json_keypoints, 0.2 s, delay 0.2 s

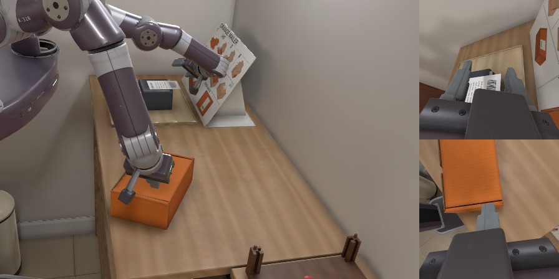R 467 -178 157, 9 59 -81, 99 -16 -1, 0. L 451 565 148, -58 72 -38, 73 25 -63, 57. Base. Camera 574 -1072 788, 0 87 -49, 99 5 11
{"right": {"points": [455.8, -248.5, 253.5, 456.8, -176.6, 156.9, 476.5, -179.9, 156.8]}, "left": {"points": [519.8, 478.4, 193.4, 478.9, 575.3, 123.8, 422.3, 555.6, 172.7]}, "base": [0.0, 0.0, 0.000]}

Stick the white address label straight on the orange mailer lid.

{"right": {"points": [455.7, -248.3, 253.5, 456.5, -176.4, 156.9, 476.7, -179.7, 156.8]}, "left": {"points": [502.6, 473.4, 151.3, 461.8, 570.4, 81.9, 405.2, 550.8, 130.7]}}
